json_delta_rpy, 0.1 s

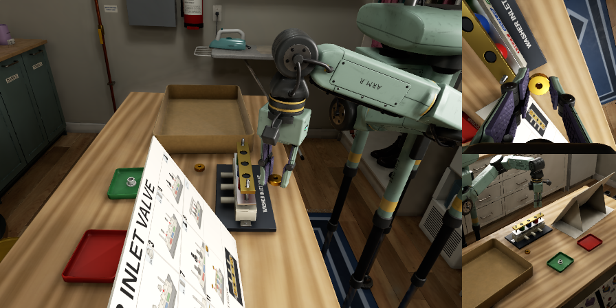R 520 346 1030, 0 0 -100, -88 48 0, 27. Base. Camera 638 844 1383, -4 -85 -52, -100 2 4

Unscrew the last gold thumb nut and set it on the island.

{"arm": {"position": {"x": -4.4, "y": 5.3, "z": -8.4}, "rotation": {"roll": 0.2, "pitch": -0.3, "yaw": -11.0}, "grip": 0.19}}
